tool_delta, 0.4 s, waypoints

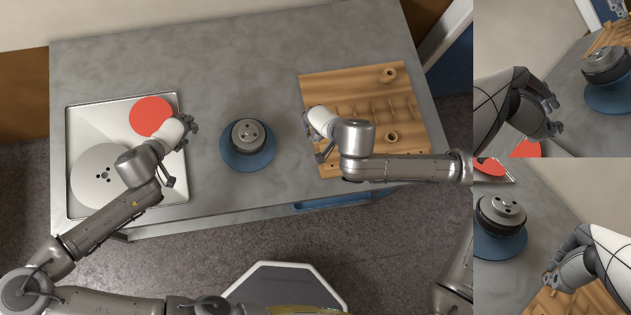R 192 1010 383, 0 100 0, -48 0 88, 0, tips 17 40 134, 17 62 135, 7 48 69, -11 45 61. L -155 1025 385, 18 94 29, -49 34 -80, 22, tips 15 -32 134, 25 -70 136, 6 -69 136, -11 -70 131. Base. Camera 1138, -1 95 30, 100 2 0

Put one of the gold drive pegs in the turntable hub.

R560535485500500533500t501509497i502491497m500501499r500501499 L500500500t500500500i500501500m500500500r500500500 B500500500
